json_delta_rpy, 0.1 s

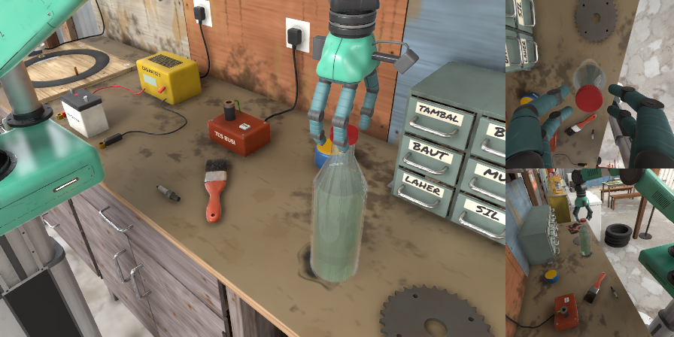R 527 402 311, 0 0 -100, 13 -99 0, 56, tips 19 -37 147, 18 36 147, -18 36 146, -18 -36 147. Camera 817 -86 643, -58 57 -58, 73 68 -6

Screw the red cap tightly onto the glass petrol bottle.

{"arm": {"position": {"x": -1.8, "y": -1.5, "z": 14.6}, "grip": 0.56}}
